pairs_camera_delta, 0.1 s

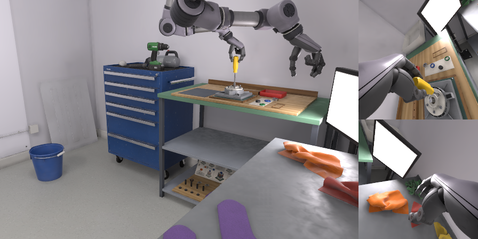R 442 -165 1005, -2 96 29, 100 2 -2, 53, tips 15 13 124, 24 81 125, 5 81 126, -11 40 66, -27 38 59. L 346 -359 1710, 3 88 48, -98 -7 18, 26, tips 15 -22 125, 22 -62 126, 5 -64 126, -11 -40 66, -27 -38 59. Base. Camera 1243, 1 -96 -29

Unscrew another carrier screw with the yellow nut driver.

R: position x=+0 y=+0 z=+0 grip=+1 thumb thumb_x=+1 thumb_y=-1 thumb_z=+0 index index_x=+0 index_y=+0 index_z=+0 middle middle_x=+0 middle_y=+0 middle_z=+0 ring ring_x=+0 ring_y=+0 ring_z=+0 little little_x=+0 little_y=+0 little_z=+0 | L: position x=+0 y=+0 z=+0 grip=-8 thumb thumb_x=+1 thumb_y=-9 thumb_z=-2 index index_x=-1 index_y=+6 index_z=-2 middle middle_x=+0 middle_y=+4 middle_z=-2 ring ring_x=+0 ring_y=+0 ring_z=-1 little little_x=+0 little_y=+0 little_z=-1 | base forward=+0 left=+0 turn_left=+0.0
